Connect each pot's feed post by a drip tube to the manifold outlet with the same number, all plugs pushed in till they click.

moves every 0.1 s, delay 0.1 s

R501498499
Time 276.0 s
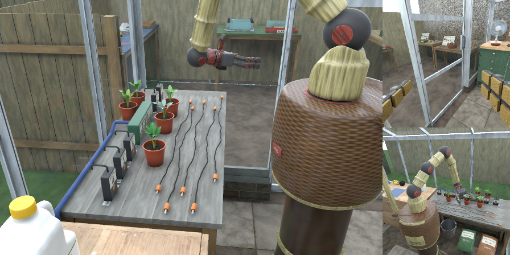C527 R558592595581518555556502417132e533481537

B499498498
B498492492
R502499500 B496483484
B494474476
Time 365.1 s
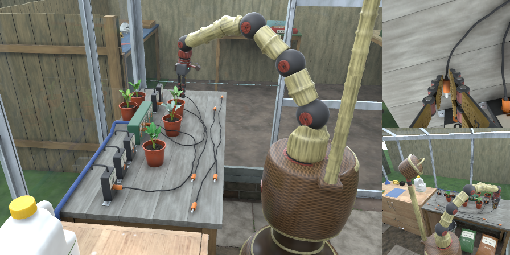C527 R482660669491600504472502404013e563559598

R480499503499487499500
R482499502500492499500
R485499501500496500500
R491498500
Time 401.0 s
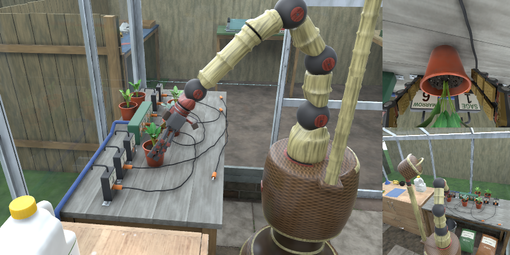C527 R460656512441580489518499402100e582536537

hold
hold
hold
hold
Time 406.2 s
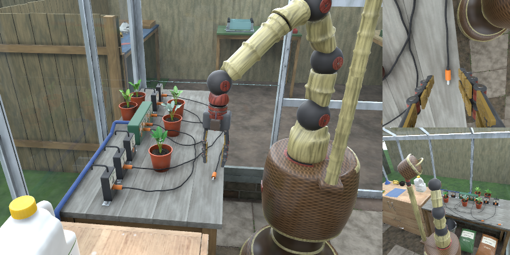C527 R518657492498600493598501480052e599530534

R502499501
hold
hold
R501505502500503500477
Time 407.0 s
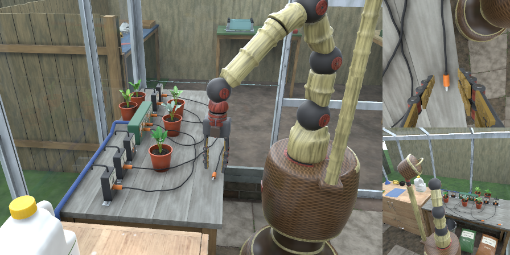C527 R518662493498600493597500477046e597531533

R502511501
R502508501
R501504501
hold
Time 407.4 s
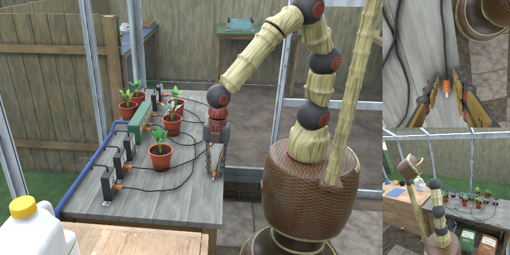C527 R519667493498600493597500477029e594532532

R501500501500501500471
hold
hold
hold
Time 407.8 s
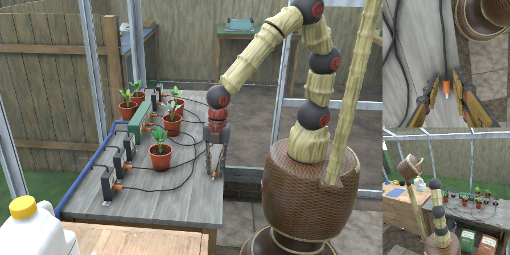C527 R519667493498600494597500476028e594533532

hold
hold
hold
hold
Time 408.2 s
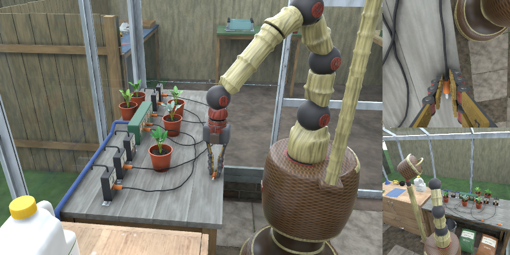C527 R519668493498600494597500476013e593533532

hold
hold
hold
hold
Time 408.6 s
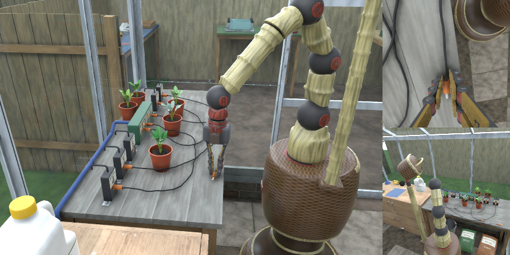C527 R519668493498600494597500476013e594533532

R500487501
R499474503499502501500
R497466509498507504500
R494467517498513506500
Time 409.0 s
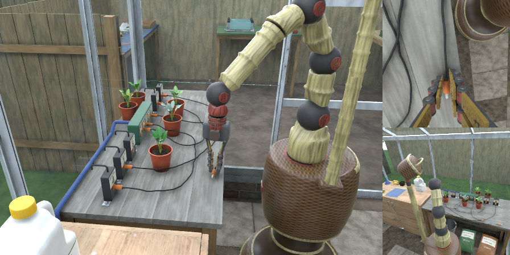C527 R518663493498600493597501475012e597531533

R492471521498516507500
R490475521498518507500
R489479521498518507500
R487480523497518507500
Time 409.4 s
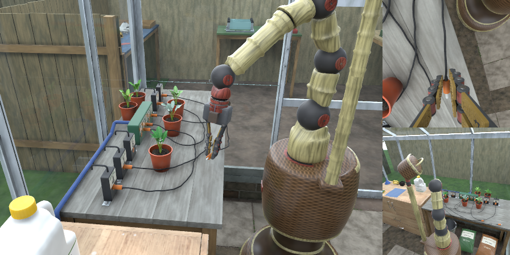C527 R515651501486599491589508454012e608528539

R485482524497518506500
R482485524497518505500
R478489523497519504500
R475492522497519503500
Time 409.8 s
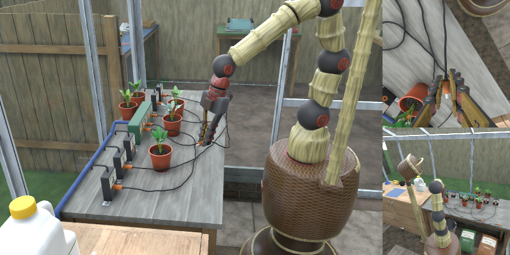C527 R508644511476597491573512432012e613528542

R474496521497519502500
R473499521496519502500
R472501519496519502500
R471503517496519502500
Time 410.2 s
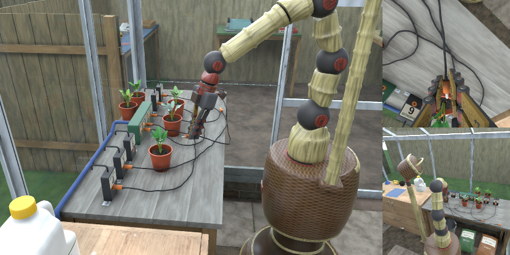C527 R496643520471596493551509414012e607528542

R472506515497518499500
R473507513497517495500
R473508511498517492500
R474510509498517491500
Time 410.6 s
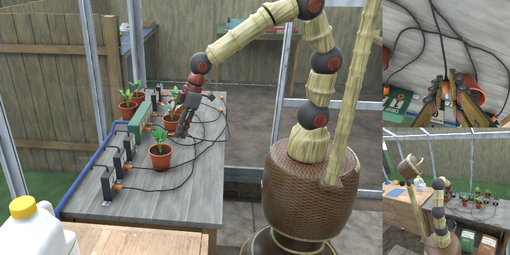C527 R483646526474597496524503403012e590531541

R475512506498517491500
R476514504499517492500
R471516500500515492500
R467519496500512492500
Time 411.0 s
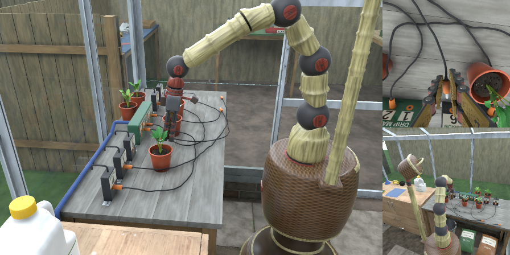C527 R473651528486599499502499400012e576536540

R465518490500507495500
R469514486
R477507486500500501500
R486503489
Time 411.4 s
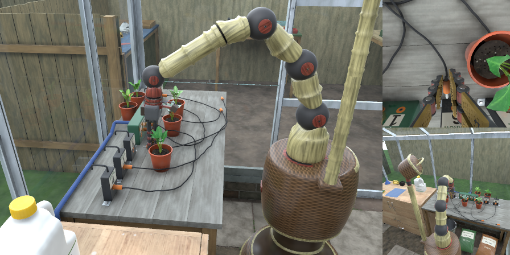C527 R457660524494600501490500400012e556548536

R493500494
hold
hold
hold
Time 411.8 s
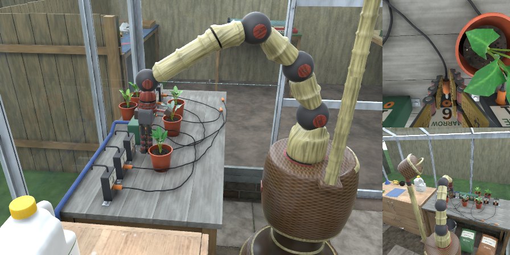C527 R454660521494600501490500400012e554549535

R499499502
R497499503
R495499503500499500500
R495498502
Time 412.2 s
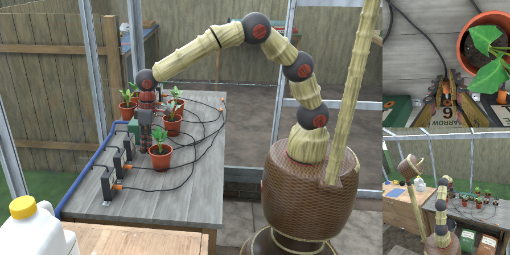C527 R453661522494600500490500400012e553550535

R495498501
R494498501
R493498501
R492498502
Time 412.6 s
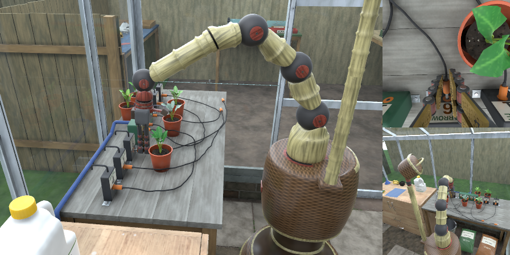C527 R450661522494600500491500400012e551551535

hold
hold
hold
hold
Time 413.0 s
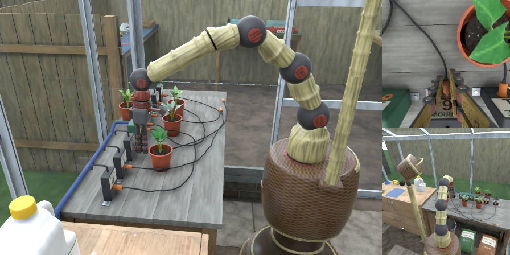C527 R449660522494600500492500400012e550552535

R494498502
R491497503500501501500
R488496504
R486496505
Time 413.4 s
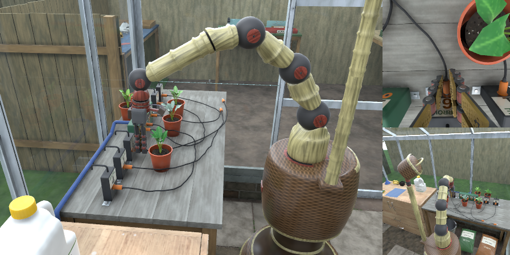C527 R448660522495600500491500400012e548554535

R484495505
R483495505500502503500
R485495506
R489495507501501505500
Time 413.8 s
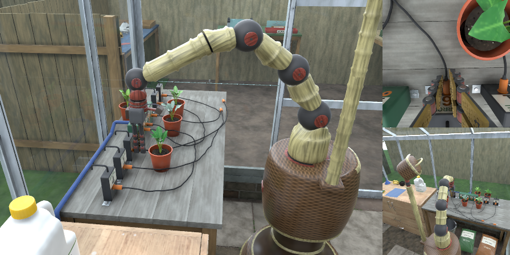C527 R446660522498600499491499400013e545556536

R493495505
R498496503
R502497502
R504498502501500503500
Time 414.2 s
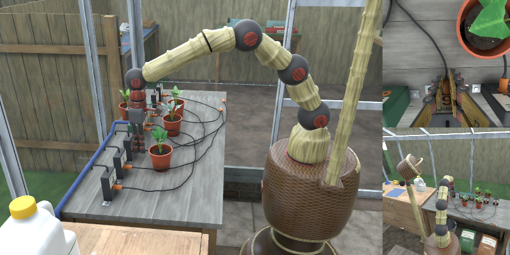C527 R446660522496600500491499400013e546555535

R504498502
hold
R504497502
hold
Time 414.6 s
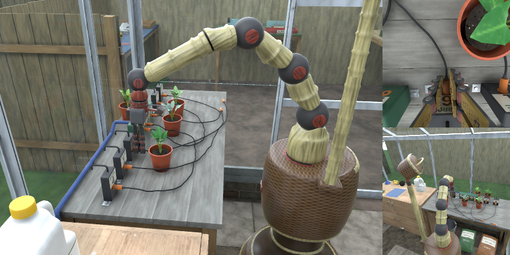C527 R447660522494600500491499400012e548553535

R504497502500501501514
hold
hold
hold
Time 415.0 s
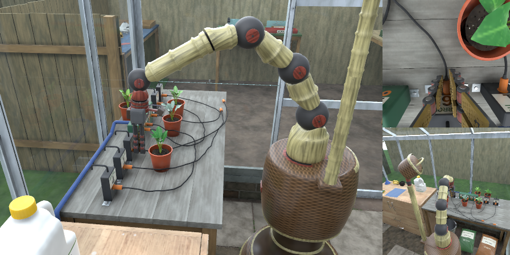C527 R447660522493600500491499400013e549553536

hold
hold
hold
hold
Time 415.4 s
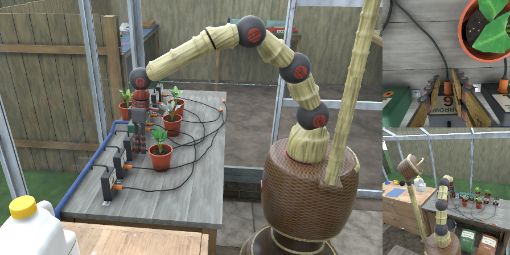C527 R448660523493600500491499400027e550552536

hold
hold
hold
hold
R506488502
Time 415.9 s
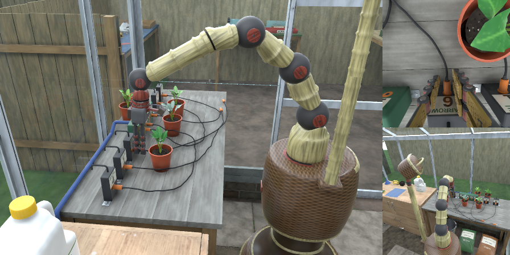C527 R447660522493600500491500400027e549553535

R513478505500500500525
R525476516500501503500
R535483527499503507500
R541491534499507511500
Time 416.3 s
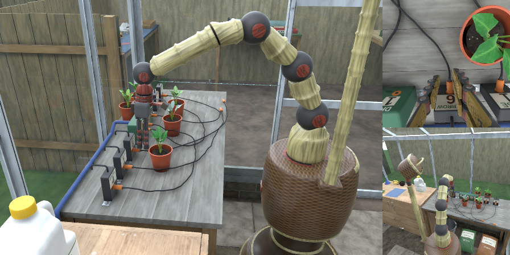C527 R452654525492600500490500400027e556547537

R540495534498510514500
R539498533498511515500
R538498533498512514500
R539498534498513514500
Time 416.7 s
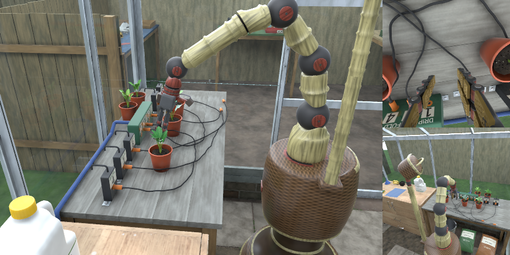C527 R469652539473596500479493403051e580535543

R541498535498513514500
R542498536498513512500
R543498536498514510500
R543498537498514505500
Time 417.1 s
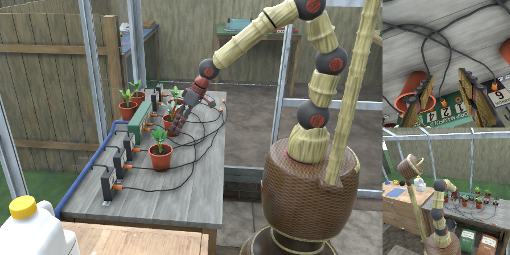C527 R486652554454589503463484409052e603530546

R543499538498514500500
R540498540498514496500
R538499543498514494500
R535499546498514493500
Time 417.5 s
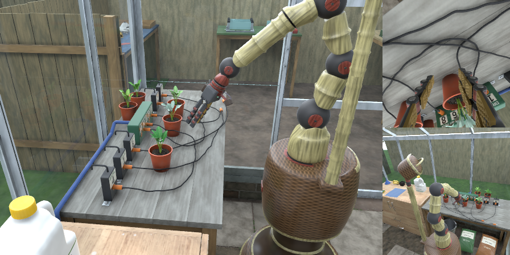C527 R503652569452587509446479418052e618529545

R531499549499515494500
R525498552500515497500
R521498555501515499500
R519498556501515501500
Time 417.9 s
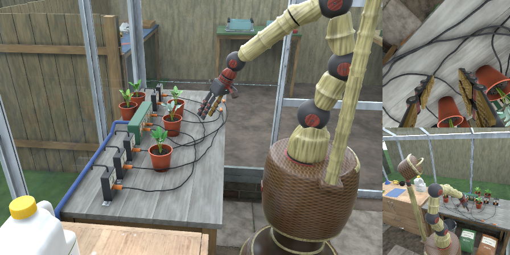C527 R517652592460590517428480434052e621529544

R518499556501515501500
R518499555500515498500
R519499555498515495500
R518498556496515492500
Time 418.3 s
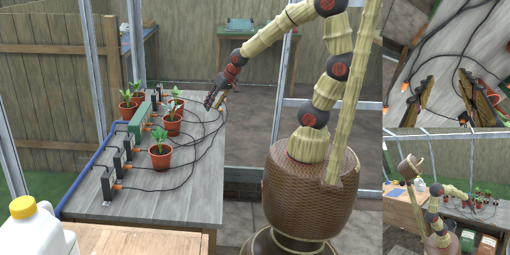C527 R524652612463590524417479449052e618529546

R518499556494515491500
R518499555493515490500
R519499554492514490500
R519498554492514490500
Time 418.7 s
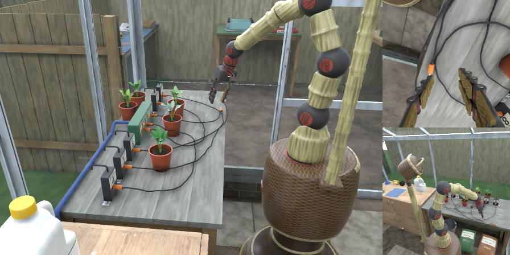C527 R532652637481596520405487472052e605531562

R518498553491513490500
R517499548492510490500
R516501541494507492500
R512507525497504495500
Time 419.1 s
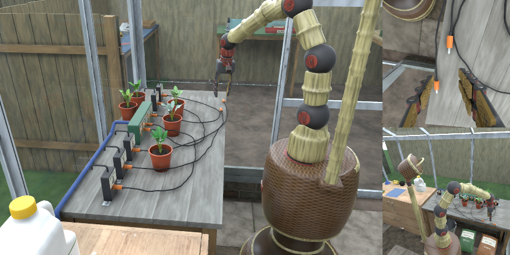C527 R539652656495599511401496487052e598534575

R506512511499502498500
R502509502
R501503500
hold
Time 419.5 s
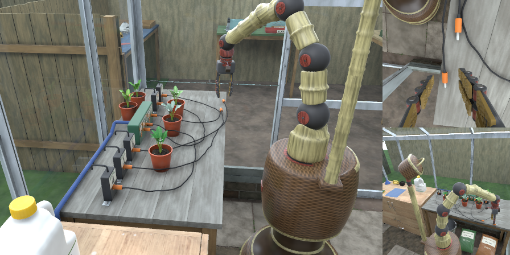C527 R542657664499600507400500492052e595538583

hold
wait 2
R500498498
R500498497
hold
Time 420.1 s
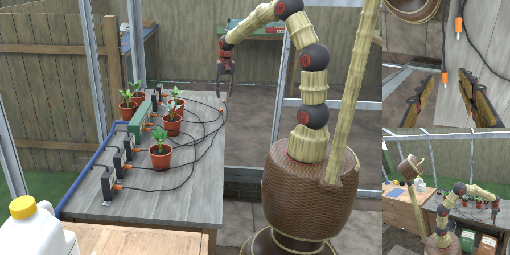C527 R542657664499600507400500491052e595538583

hold
hold
R503506500500500500477
R505514501500501500500
